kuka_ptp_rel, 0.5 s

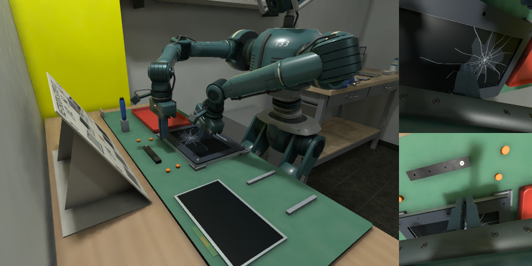R joints 93 10 -103 65 -82 80 -127, 546 -35 60, 0 0 -100, 1 -100 0, 6. L joints 99 30 -115 105 -78 44 -112, 427 21 38, 1 -42 -91, 1 -91 42, 0. Torso joints 388. Base. Camera 834 639 392, -49 -77 -41, -84 53 2

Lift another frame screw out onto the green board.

R: PTP_REL {A1 -3.94, A2 -15.38, A3 1.28, A4 -32.39, A5 1.15, A6 2.93, A7 -16.45}
R: GRIP(0.0)
